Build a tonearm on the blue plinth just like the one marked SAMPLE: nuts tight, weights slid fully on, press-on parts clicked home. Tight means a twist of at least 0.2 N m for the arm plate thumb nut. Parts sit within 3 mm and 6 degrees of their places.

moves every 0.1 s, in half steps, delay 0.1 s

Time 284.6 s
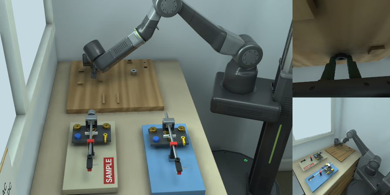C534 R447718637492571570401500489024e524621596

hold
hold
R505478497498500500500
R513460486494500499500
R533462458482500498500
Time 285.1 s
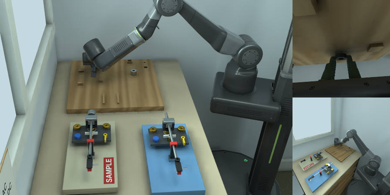C534 R447715636492572569401500488024e525620595

R553476432470502496500
R570484410462502496500
R576488400456502495500
R582488395454500494500
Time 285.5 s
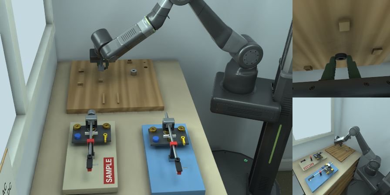C534 R459710620494585552401499489024e535608592

R582488393453500492500
R580486390453500492500
R580486390452502494500
R580484390452502494500
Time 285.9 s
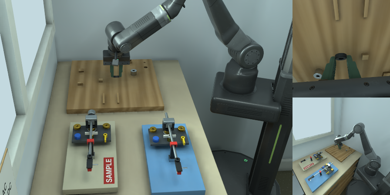C534 R478708593498599516401500489024e552592589

R582484393452500494500
R580482390452500494500
R580482392452500494500
R580480390452500494500
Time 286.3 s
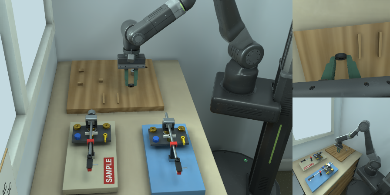C534 R493705572501599486401499490024e561586589

R582478393452500494500
R582478393452500494500
R580478394452500494500
R575478397454500494500
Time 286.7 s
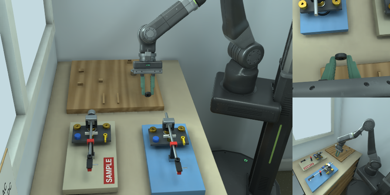C534 R510700549504588453400499490024e571581590

R571478407458500495500
R554482430468500495500
R534488454478500497500
R517494477488500498500
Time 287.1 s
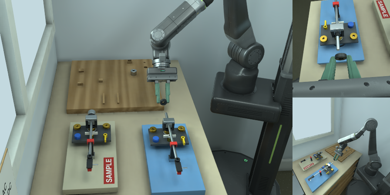C534 R523697531506573432400500491024e575580589

hold
hold
R502498502
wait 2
R502520498
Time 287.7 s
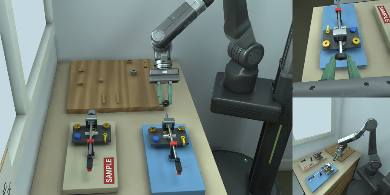C534 R525696529507571430400500491024e575580588

R503540496
R504542493
R502528488
R503514486
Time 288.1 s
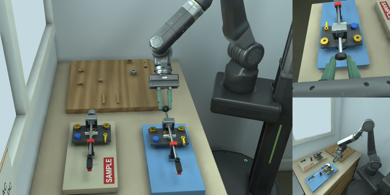C534 R525703527507571430400500491024e570582586

R505504487
R504498480
R504496470
R504498462
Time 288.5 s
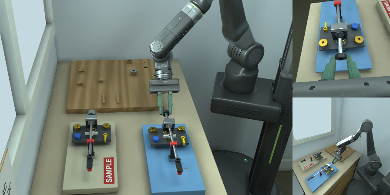C534 R525705523507571430400500491024e569584582

R504498462
R505500468
R503500476
R503500486
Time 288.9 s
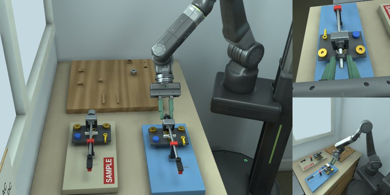C534 R526704516507571430400500491023e570584580

hold
hold
hold
R502500502500500500513
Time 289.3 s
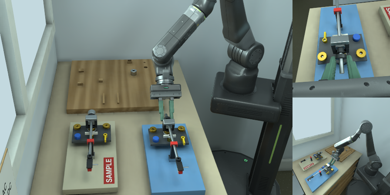C534 R526704514507571430400500491023e570585579

hold
hold
R502500500
hold
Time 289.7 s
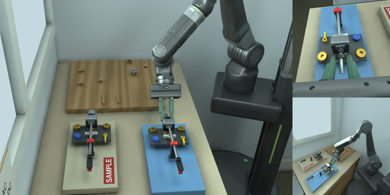C534 R526704514507571430400500491023e570585579

hold
R501486504
R501464504
R495452522508500502500
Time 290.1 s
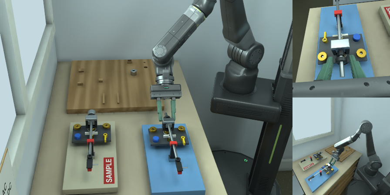C534 R526704514507571430400500491036e570584579

R485454550520500502500
R476474583534500503507
R466500611546500506500
R461518629552500507500
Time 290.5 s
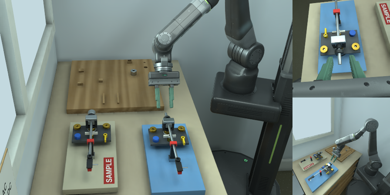C534 R523695524506580440400500491036e578579585

R459522636556500506500
R459522638558498506500
R458522640558498506500
R460520641558500508500
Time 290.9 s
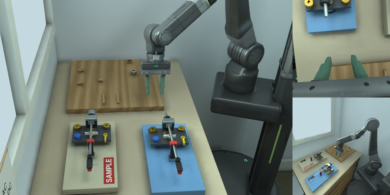C534 R514699553503597476401500490043e578579587

R461518639558500508500
R461516639556500506500
R459514638556500506500
R459512638558498508500
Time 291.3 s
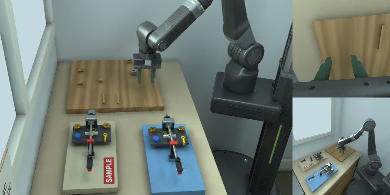C534 R505703582499599517401500490043e571582587

R461512639558498508500
R462512633556498508500
R464512621552498507500
R474516593540500506500
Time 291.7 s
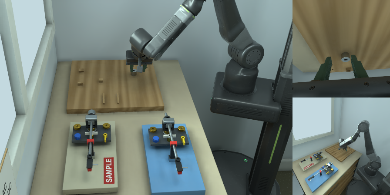C534 R497706612494584555401500489043e559588588

R486528554524500503500
R497528526
R500514508504498501500
hold
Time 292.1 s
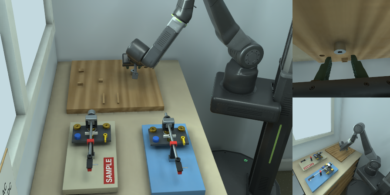C534 R492711625493571570401500489043e549595589

hold
hold
R503512505
R505526505
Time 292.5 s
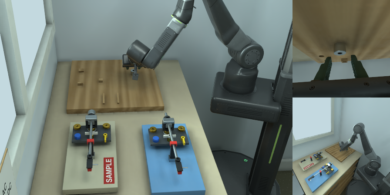C534 R492711625492571570401500488043e549595589

R505528503
R504522501
R502512500
hold
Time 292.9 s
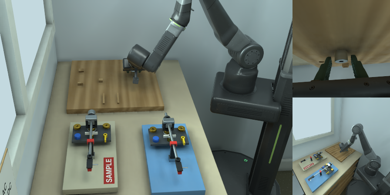C534 R493717626492571570401500488043e545598589

hold
R502498500500500500460
R502498500500500500460
R504500501500500500460
hold
R502498500500500502465
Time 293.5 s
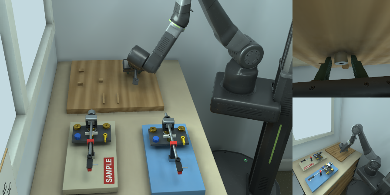C534 R493718625492571570401500488035e545599589

hold
R502498500500500500500
hold
hold
hold
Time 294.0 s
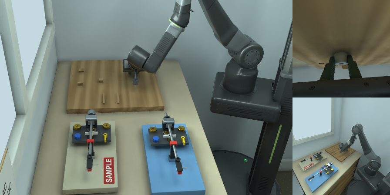C534 R493718625492571570401500488027e545599588

hold
R505478497498500500500
R507460485492500498500
R518462455478502497500
R529474422464502496500
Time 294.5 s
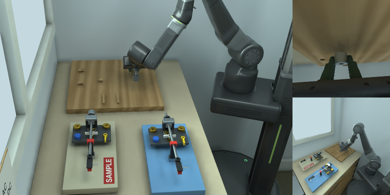C534 R494713623492574567401500488027e548595589

R538480398452502494500
R543484384444500492500
R542486376440500493500
R543484374438502493500
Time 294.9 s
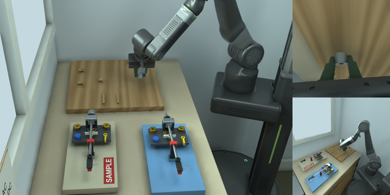C534 R501709600496593536401500489027e562586588

R543480374438502493500
R545480375440500492500
R543478372440500492500
R541476372438502493500
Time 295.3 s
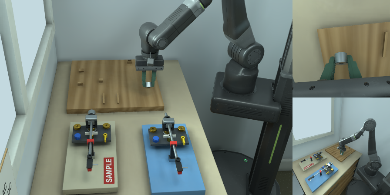C534 R511705569501599488401500490027e574580589

R543474374438502493500
R544474378440500494500
R541472382442500494500
R537472391446500495500
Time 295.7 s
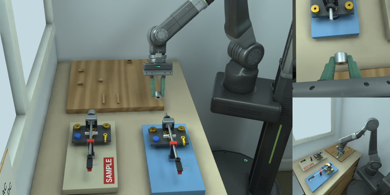C534 R520699542505585447400500491027e577579590

R528478418458500495500
R519486449472500496500
R509492477484500497500
R503496495494500499500
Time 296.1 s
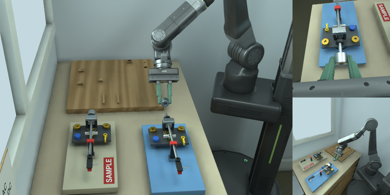C534 R524696529506572431400500491027e576579589

hold
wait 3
R504500503
hold
hold
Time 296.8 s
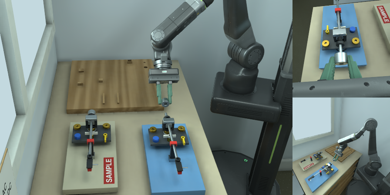C534 R524696529507571430400500491027e575580589

hold
R502518500
R502536498
R503540495
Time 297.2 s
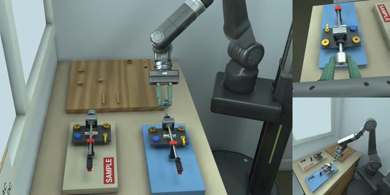C534 R524699529507571430400500491027e574580588

R504530491
R504516489
R503504486
R504498482
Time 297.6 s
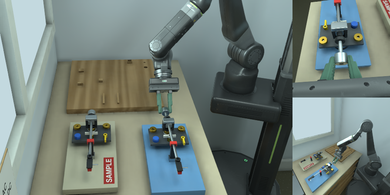C534 R525705526507571430400500491027e569583585

R505498478
R504498470
R503498468
R504498472
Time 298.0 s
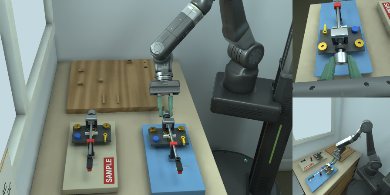C534 R525705520507571430400500491027e569584582

R504498480
R502498490
hold
R502500500
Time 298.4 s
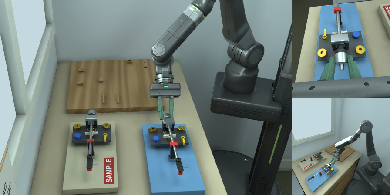C534 R525705517507571430400500491027e570584580

hold
R502500500500500500513
hold
hold
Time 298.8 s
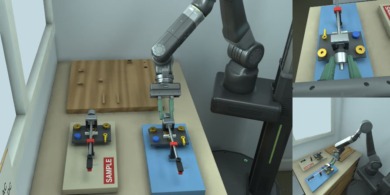C534 R526705517507571430400500491028e570585580

R502500502
R502496502
R501484504
R500466508
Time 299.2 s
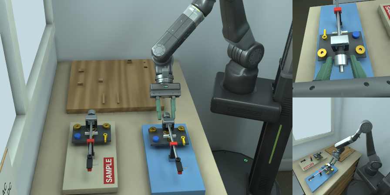C534 R526704517507571430400500491040e570585580

R499446524
R498432538
R498428547
R499432545
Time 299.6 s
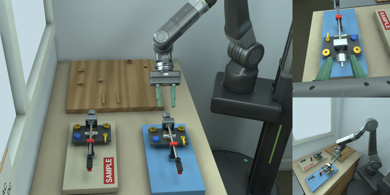C534 R525692522506571430400500491040e577580586

R499448535
R499466522
R500484510
hold
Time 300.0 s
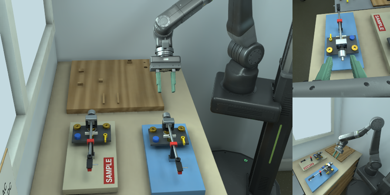C534 R525682529507571430400500491040e584576593

hold
hold
hold
hold
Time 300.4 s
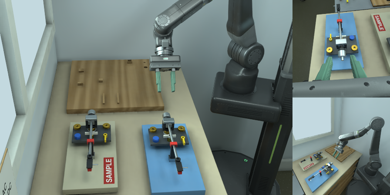C534 R524682529507571430400500491040e585576593

hold
hold
hold
hold
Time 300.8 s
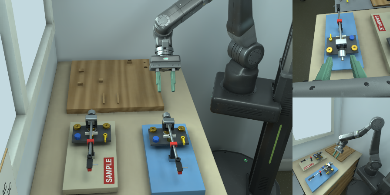C534 R524682529507571430400500491040e585576593

hold
hold
hold
hold
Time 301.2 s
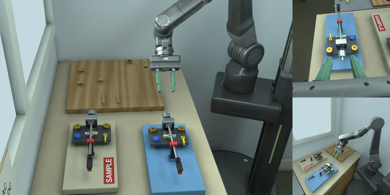C534 R524682529507571430400500491040e585576593

done
